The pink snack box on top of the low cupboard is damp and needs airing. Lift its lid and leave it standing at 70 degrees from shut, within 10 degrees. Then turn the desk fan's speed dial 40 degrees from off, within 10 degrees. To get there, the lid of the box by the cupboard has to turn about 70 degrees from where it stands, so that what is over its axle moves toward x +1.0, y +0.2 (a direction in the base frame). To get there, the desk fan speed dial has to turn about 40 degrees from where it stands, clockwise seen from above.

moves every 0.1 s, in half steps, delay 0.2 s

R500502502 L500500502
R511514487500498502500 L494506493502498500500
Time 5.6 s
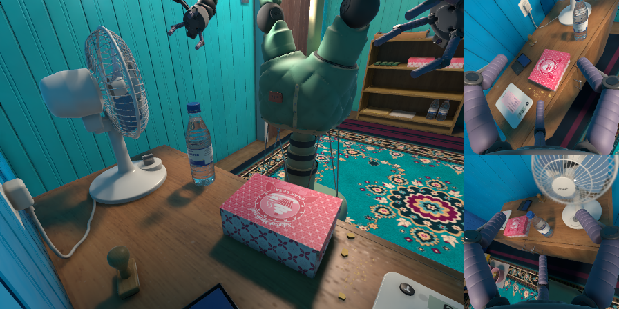C527 R461498468475535410403496525102e514408559 L572510362410542491488495599102e632420425

R531532464503494503500 L483516479506498501500
R550552439504490507500 L473526465512496499500
R562566420506486509500 L464532453514494499500
R570572412506486509500 L461536447516494498500
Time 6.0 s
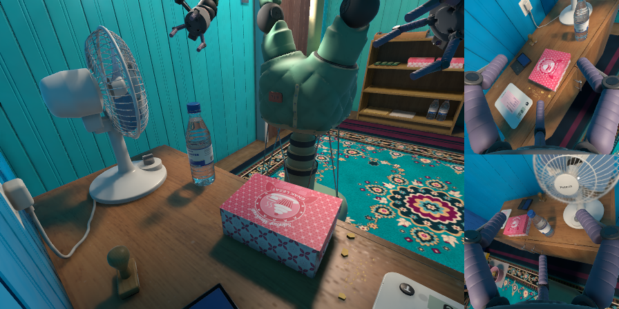C527 R463500464477536410403495523102e513409558 L571511360410542491487494599102e632420424

R572576410506484509500 L456538444518492498500
R573578409507484511500 L456542442520492499500
R573578407507484511500 L454544443520492499500
R573578407507484511500 L452548443520492499500
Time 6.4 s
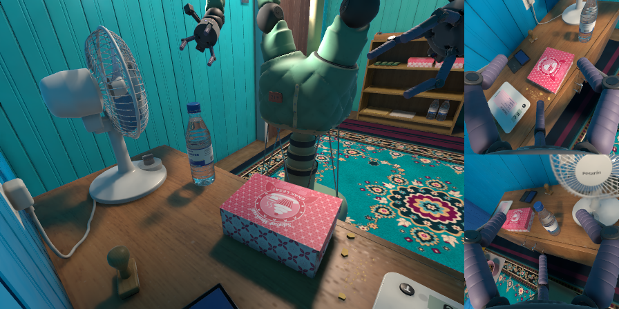C527 R474511450482538409402489515102e505415549 L564517351410544492484484597102e629426415

R571578408507484511500 L450550444520490497500
R571578408507482511500 L451550446520490497500
R569578406507482511500 L451550448520490499500
R569578406507482511500 L451550448520490499500
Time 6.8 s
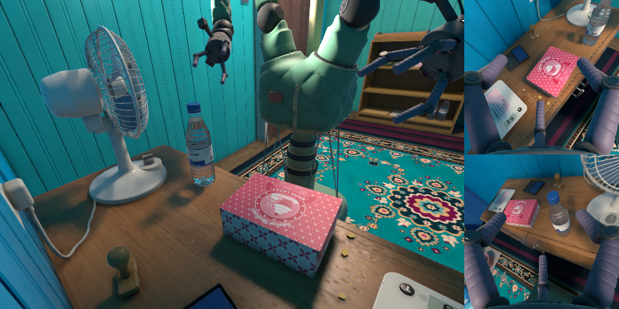C527 R486524434488541409402483505102e498423534 L556525341411545494479472594102e625435406

R568578404509482512500 L451552450522490499500
R566578405509482512500 L449552450522490499500
R564578405507482513500 L450556454522490499500
R564578405507482513500 L451558456522492499500
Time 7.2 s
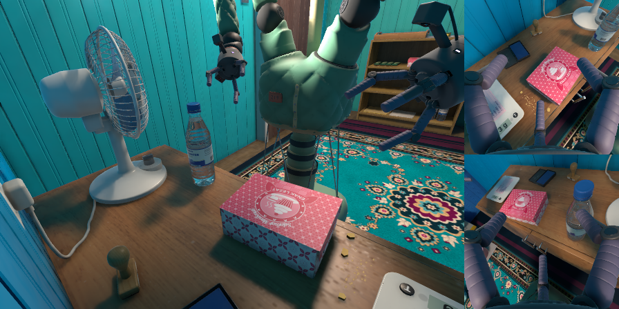C527 R497537418494544411403477494102e496433516 L548533332412547495474461588102e619444398

R564578403507482513500 L449558456522492497500
R562580404509480512500 L449560458522490497500
R561580402509480512500 L450560460522490499500
R558578403509480512500 L451562464522490499500
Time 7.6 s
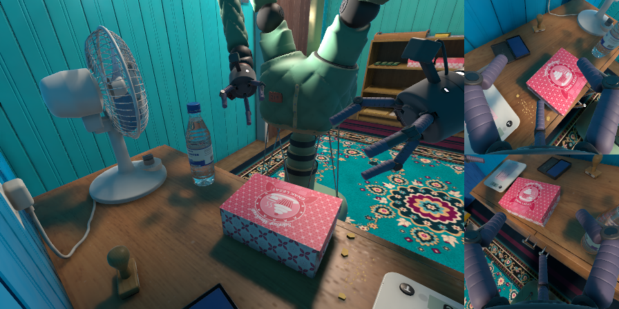C527 R507549402500548412406470483102e499443499 L540543324412548497470450581102e613456391

R558578403509480512500 L451562464522490499500
R555578401507478513500 L454560470522490499500
R553578402507478515500 L455556473520490497500
R549574409507480513500 L460550478518492498500
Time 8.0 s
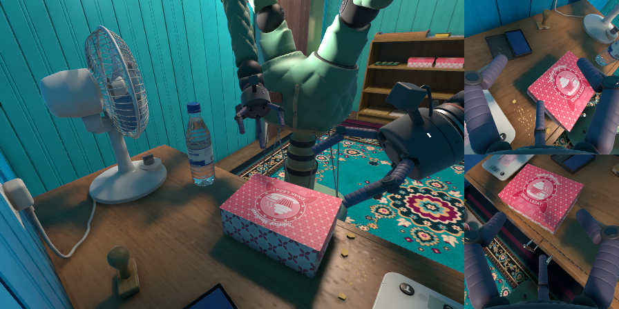C527 R517562385507553416411465471102e504455484 L532553318413549499466440572102e606469386

R541564419507482513500 L465544481516492498500
R530546442506486509500 L476534487
R515526466 L487520495506496501500
hold
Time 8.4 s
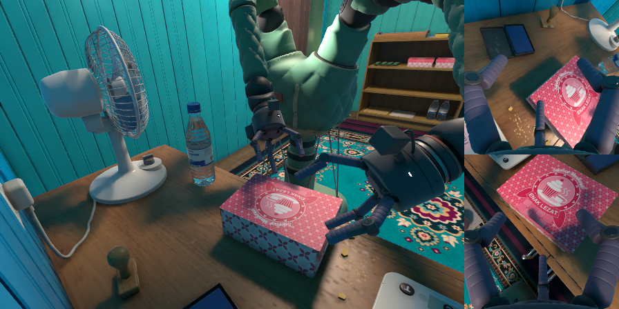C527 R525574371512558419418460459102e510467471 L526561314413550501462433564102e600482384

R500502498
hold
hold
hold
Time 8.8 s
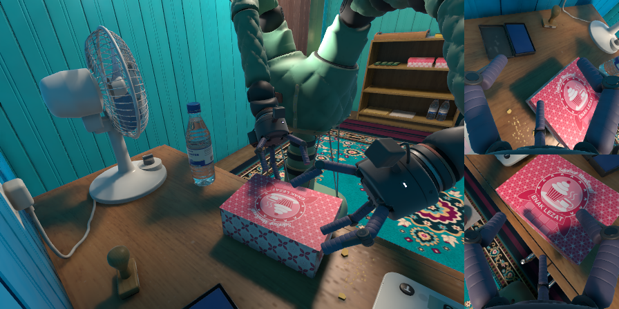C527 R526576368513559420419460457102e511471468 L524563313413550501461432562102e598486384

hold
hold
R499500504 L499498506
hold
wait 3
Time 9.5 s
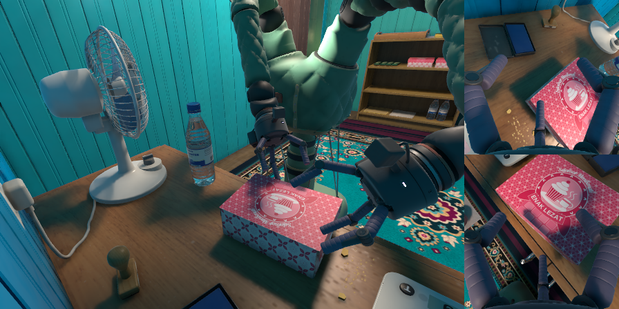C527 R526576368513559420419460457102e511471468 L524563313413550501461432562102e599486384

R510512490 L496504501
R517522478 L492506502
R524530464 L488508501
R523530458 L486508501
R514524462 L488508501
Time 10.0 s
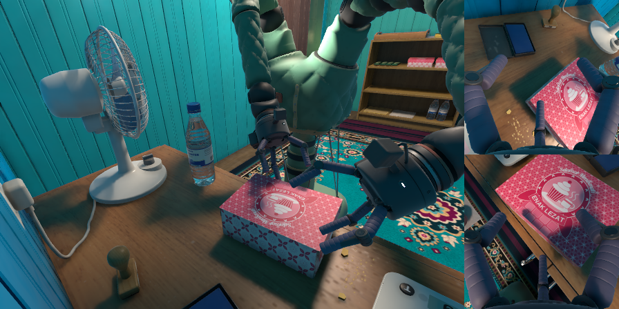C527 R527578366513559420419460457102e512473467 L524563313413550501461432562102e598486384

R503514467 L488510501
R494508475 L490512502
R492502481 L492512502
R493498489 L494510501
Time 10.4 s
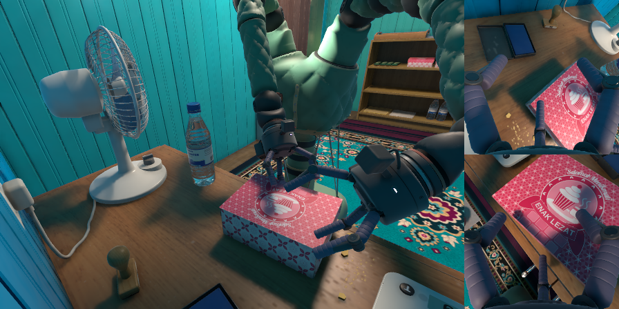C527 R530582359513559420419460457102e516479463 L522565313413550501461432562102e597489384

R495490495 L497512503
R498486500 L497514503
R500484502 L499516502
R501484504 L500514502
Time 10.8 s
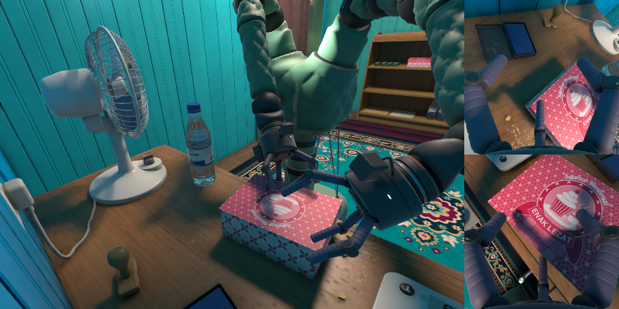C527 R528582357513559420419460457102e515480462 L521567313413550501461432562102e596491384

R501486504 L501512504
R501480504498500500500 L501506504
R501472504
R503462505496500499500 L501500504
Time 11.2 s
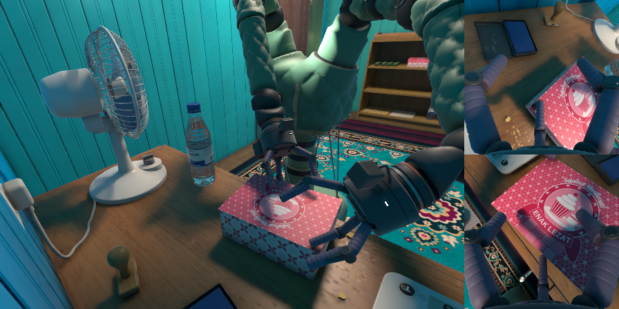C527 R528579357513559420419460457102e515478463 L520569312413550501461432562102e595494384

R501452506 L501498504
R501442504496500499500
R498432500494500499500 L501496504
R495424495494500499500 L499496504
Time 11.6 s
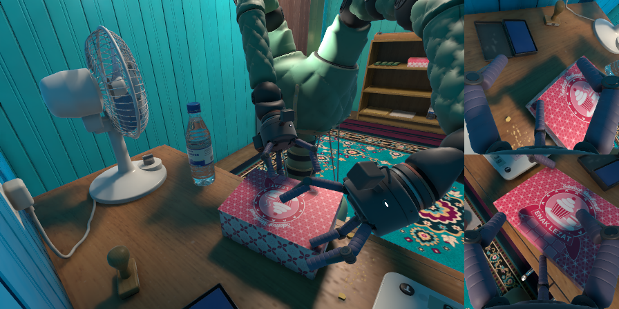C527 R529574357513558419419459458102e515474464 L520569313413550501461432562102e595494384

R490416490494500499500 L499494504
R484412483494500499500
R480412476494500499500 L499494502
R477418470493500497500 L498494500
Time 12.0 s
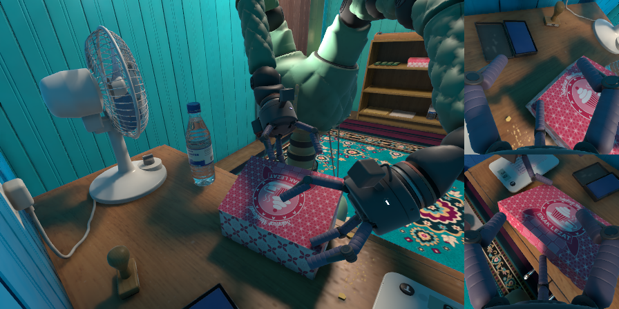C527 R528562356513555418419458459102e515465467 L520568312413550501461432562102e595493384

R471420464491500498500 L497494497
R469428462 L495494497
R466438461494500499500 L493494496
R469448462494500499500 L493494496500500500500
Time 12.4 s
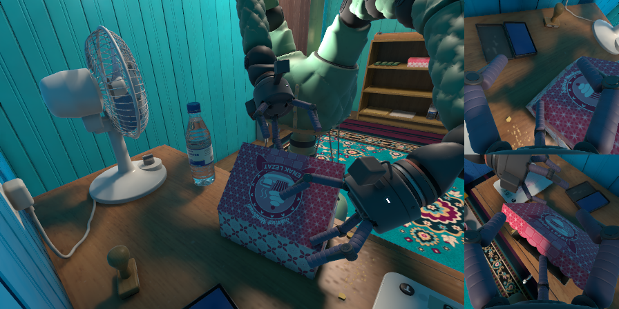C527 R524548352514552416419457461102e514458468 L520567312413550501461432562102e595493384

R472460466 L495494495
R478470474496500499500 L497496497
R483480481 L498498499
R490490492
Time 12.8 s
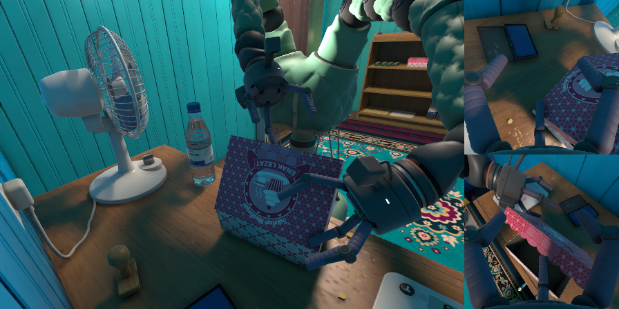C527 R519539345514549414418457462102e511455466 L519567311413550501461432562102e594494384

R495496497
hold
hold
hold
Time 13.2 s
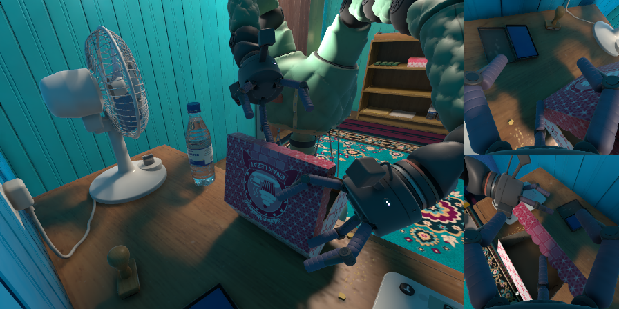C527 R517536342514549414418457462102e510455465 L519566310413550501461432562102e594495384

hold
hold
R501500506
hold
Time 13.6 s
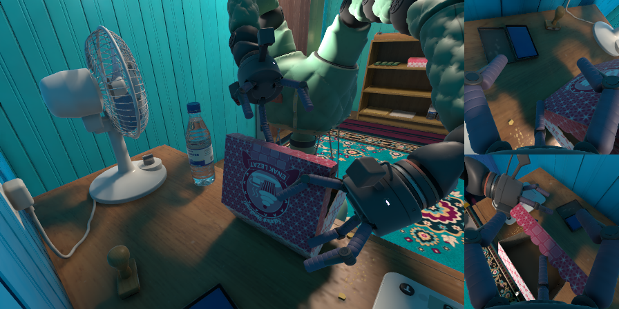C527 R516536342514548414418457462102e510455465 L519566310413550501461432562102e594495384

R503500505
hold
hold
hold
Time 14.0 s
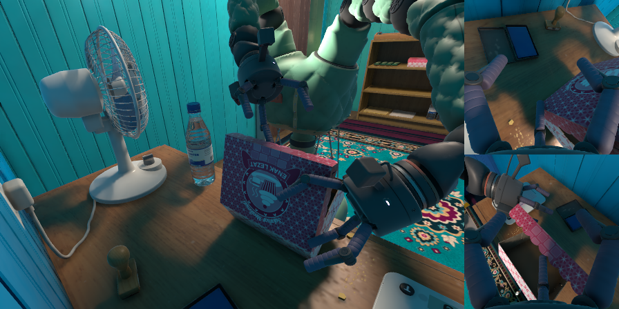C527 R517536342514548414418457462102e510455465 L519566310413550501461432562102e594495384

L518500488
R501502506 L540500476500500500492
R504502507 L574502473
R507504511 L597504484498498500472
R514504517 L612504507498496500500
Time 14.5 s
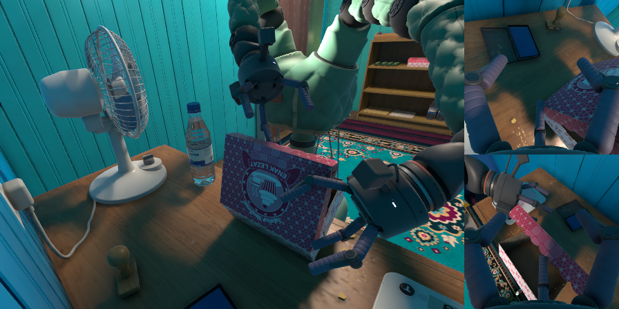C527 R517536342514548414418456462102e511455465 L521566308413550501461432562102e594498384

R520506526 L616506531498494500460
R527510535500500502500 L611510554500494500469
R532514540502500501500e512490509 L604514568500494500472
R537520543e512486509 L594516579500494500500
